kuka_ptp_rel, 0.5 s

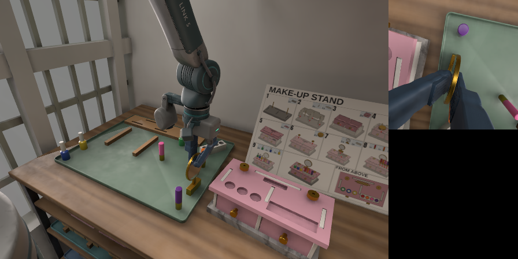R joints 15 42 109 0 29 -13, 531 -136 107, 0 0 -100, 3 100 0, 5. Torso joints 298. Base. Camera 111 -376 483, 75 44 -49, 52 -85 4

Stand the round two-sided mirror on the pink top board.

PTP_REL {A1 0.01, A2 -2.32, A3 0.09, A4 -0.46, A5 2.22, A6 -0.12}
GRIP(0.0)
